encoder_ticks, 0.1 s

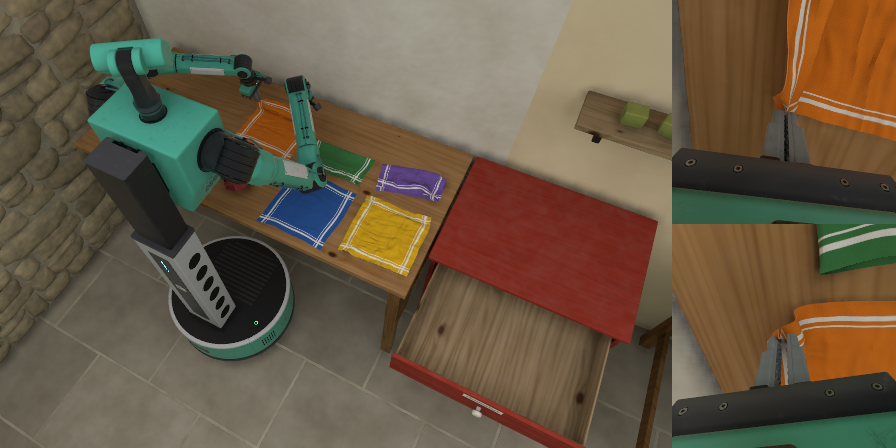R joints 34 14 -36 91 24 -102 126, 631 -126 873, 19 0 -98, -98 0 -19, 8. L joints 66 30 -85 90 59 -77 -28, 636 117 872, 19 -1 -98, -98 0 -19, 2. Torso joints 718. Base. Camera -569 -953 2385, 45 27 -85, 46 -89 -4
2437,2203,1641,3085,2324,886,3481,8,2795,2385,1082,3071,2721,1174,1734,2,718,0,0,2048

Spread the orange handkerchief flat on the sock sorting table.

2401,2223,1635,3167,2294,893,3505,4,2797,2415,1063,3154,2661,1176,1799,5,717,0,0,2048
